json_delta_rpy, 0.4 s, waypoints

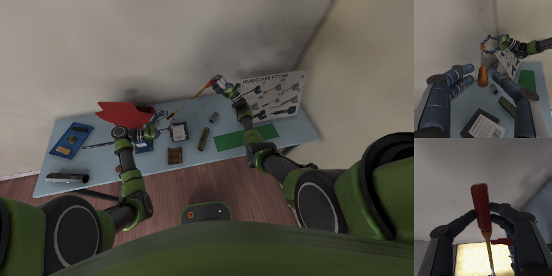R 785 -136 337, 78 62 -3, -2 -3 -100, 19, tips 0 -18 144, 12 18 146, -12 18 146. L 580 130 318, 63 -78 4, -75 -61 -26, 32, tips 0 25 146, 12 -24 147, -12 -24 147. Base. Camera 100 -8 961, 46 -6 -88, -12 -99 0

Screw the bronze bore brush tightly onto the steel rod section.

{"right": {"position": {"x": -0.1, "y": -0.2, "z": 0.5}, "rotation": {"roll": 0.4, "pitch": 0.2, "yaw": 0.0}, "grip": 0.03, "thumb": {"thumb_x": 0.0, "thumb_y": 26.8, "thumb_z": -12.9}, "index": {"index_x": 0.0, "index_y": -23.0, "index_z": -10.2}, "middle": {"middle_x": 0.0, "middle_y": -26.2, "middle_z": -12.1}}, "left": {"position": {"x": -0.7, "y": -0.3, "z": 0.2}, "rotation": {"roll": -45.3, "pitch": 40.0, "yaw": -19.8}, "thumb": {"thumb_x": 0.0, "thumb_y": 0.9, "thumb_z": -0.5}, "index": {"index_x": 0.0, "index_y": 0.3, "index_z": 0.2}, "middle": {"middle_x": 0.0, "middle_y": -0.9, "middle_z": -0.5}}, "base": {"forward": -0.1, "left": -0.1, "turn_left": 0.0}}
